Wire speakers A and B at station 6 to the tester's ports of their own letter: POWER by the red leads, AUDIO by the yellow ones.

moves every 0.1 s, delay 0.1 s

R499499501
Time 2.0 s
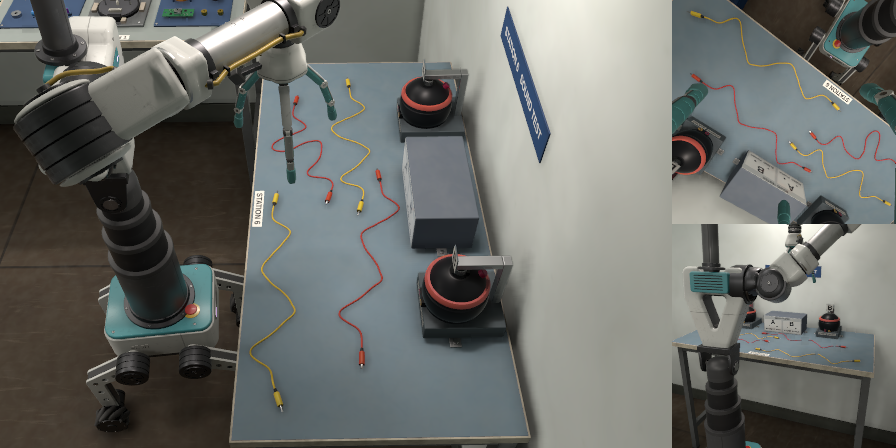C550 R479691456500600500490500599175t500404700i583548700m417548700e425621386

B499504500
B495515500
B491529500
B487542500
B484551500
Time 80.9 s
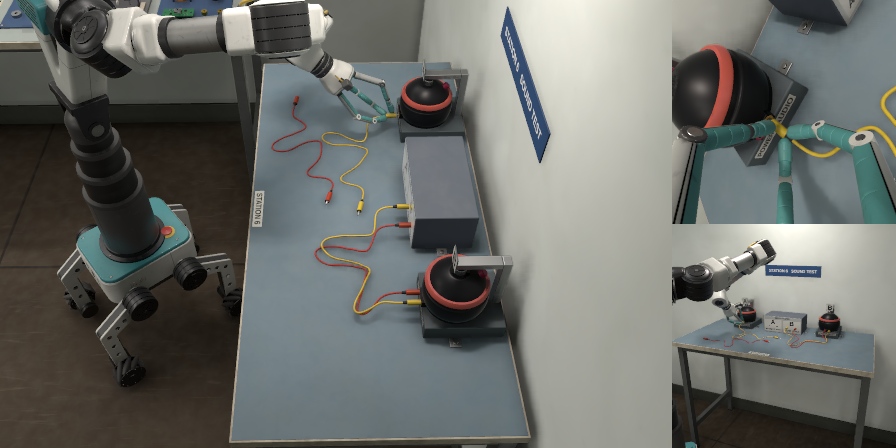C550 R533768561573568498432573503011t500483699i507507698m493506697e475660494

R513495499i488493495m511493495
R514495499i488491495m511491495
Ri488489495m511489495
Ri488491496m511491496
hold
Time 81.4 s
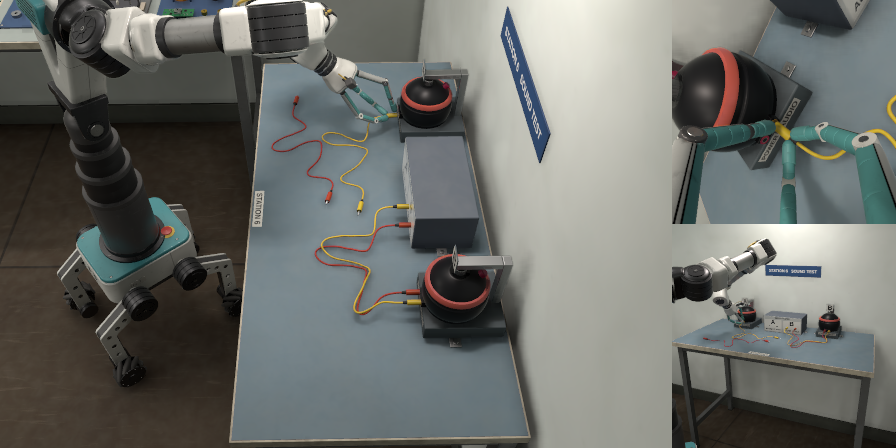C550 R534767560573569498432573503015t500483699i507510698m493510697e475660493

hold
hold
R503500500
R498502500
R494504500
R492504501
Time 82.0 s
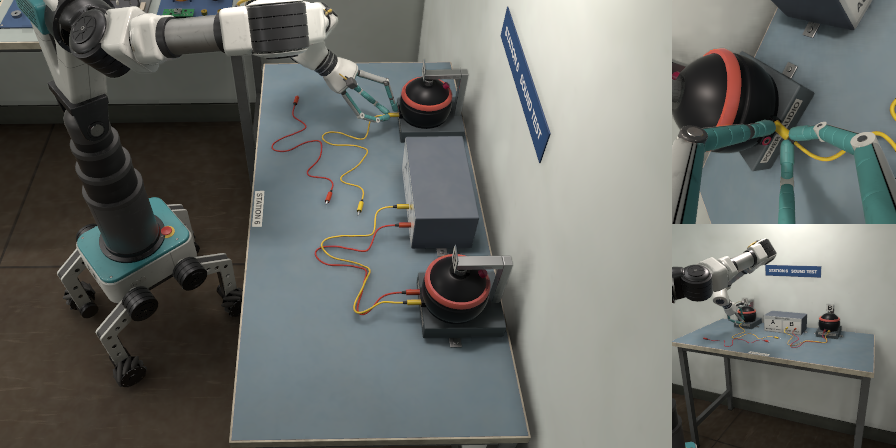C550 R535767560573568498432573503013t500483699i507508698m493508697e475660493

R493502501m512496496
Ri489499497m511499497
Ri490501497m511501497
Rm511502497
hold
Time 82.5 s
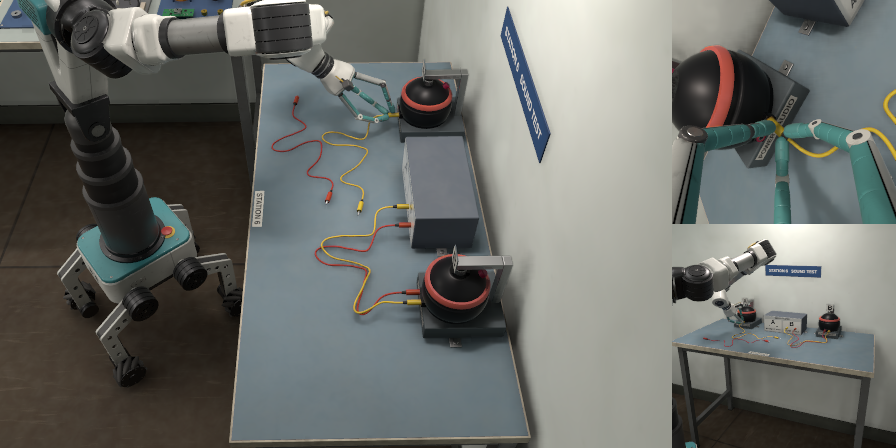C550 R533768561574567498433574503008t500483699i507503698m493502697e476660494

R497499500i489501497
Ri509507502m491508503
R496499500i511508502m490509503
R496498500i512508502m489510503
R497495500i504502501m497502501
R496491500500502499500i499499500m501498500
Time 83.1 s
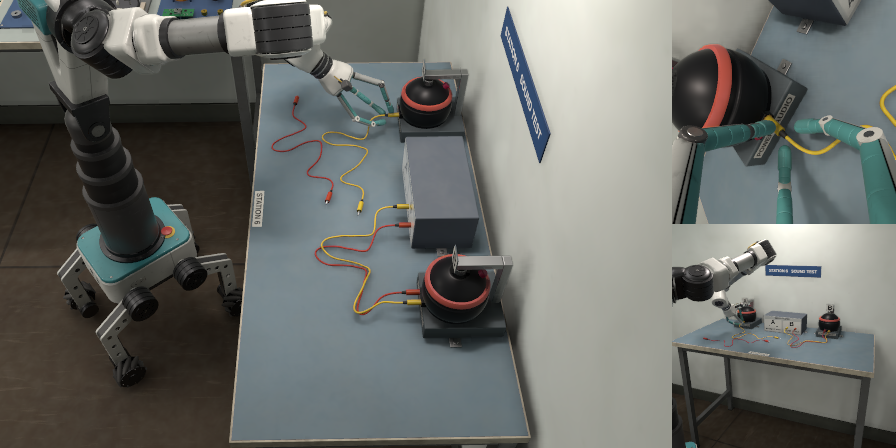C550 R532768561574567498433574503026t500483699i518511700m483511700e476660495

R494487500500506500500i497498499m503497499
R491483498500512500500
R489478496500517500500
R488475490500521500500
R486474483499523501500
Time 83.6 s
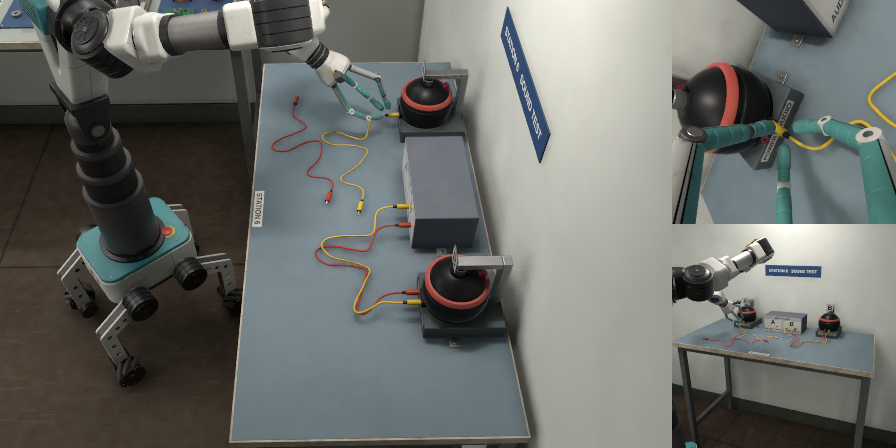C550 R530762559573567488434574512022t500483699i515509699m485508699e475658497

R486476475499524501500
R486480470500524501500
R488485465500524501500
R489490463500524501500
R491494462500524501500
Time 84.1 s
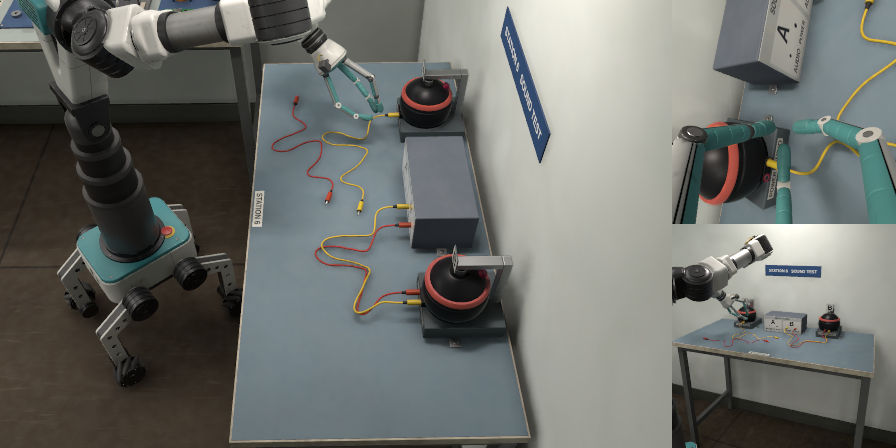C550 R524754546564568465441573534022t500483699i515509699m485508699e475655498

R491499461500524500500
R492503461500524500500
R492507461500524500500e500505492
R493511462500524501500e500503494
R493513463500524501500
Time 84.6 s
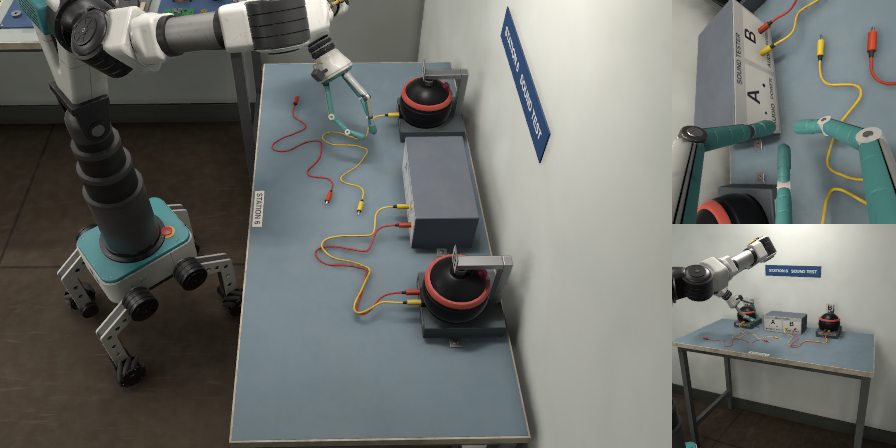C550 R520755528547569446455572553022t500483699i515509699m485508699e474657494

R494517465500524501500
R494520467500523500500e503510499
R495521471501523500500e504509505
R495519477501522500500
R496515483501520500500
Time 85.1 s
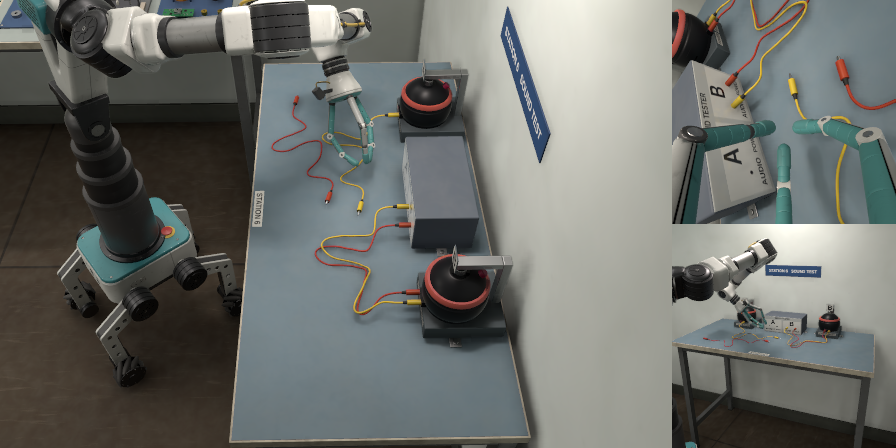C550 R516764514526570434475571565022t500483699i515509699m485508699e475659493

R497511489501515500500
R498507493500510500500
hold
hold
hold
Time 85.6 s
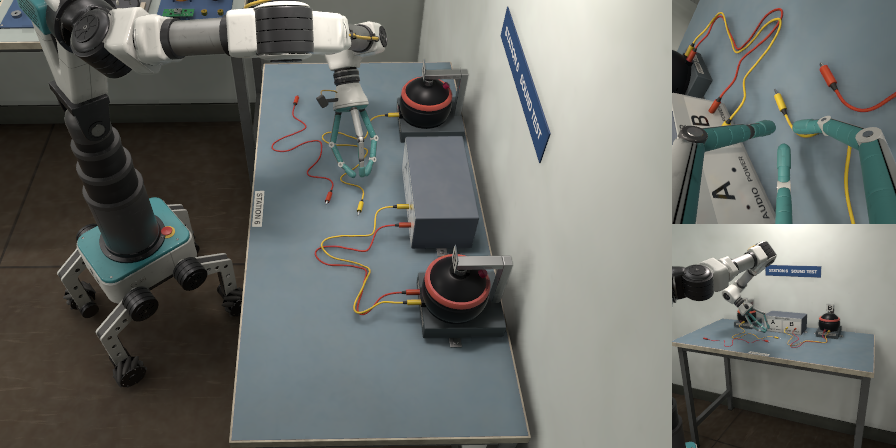C550 R515768509514570430486571569022t500483699i515509699m485508699e476662495

hold
R499500493500501500500
R501503484500502500500
R502509474500504500500
R503515468500506500500
R502519471500507500500
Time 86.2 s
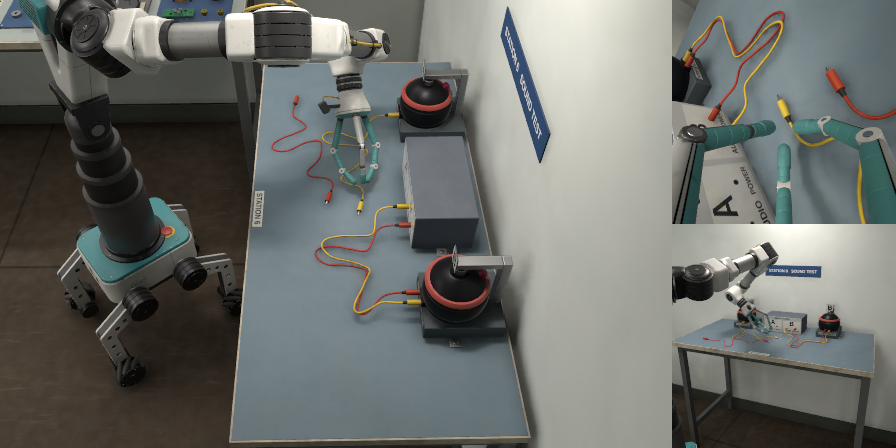C550 R516770504511570430488571570022t500483699i515509699m485508699e476663492

R501521478500506499500
R500517487500505499500
R499512493
R499506498501502500500
hold
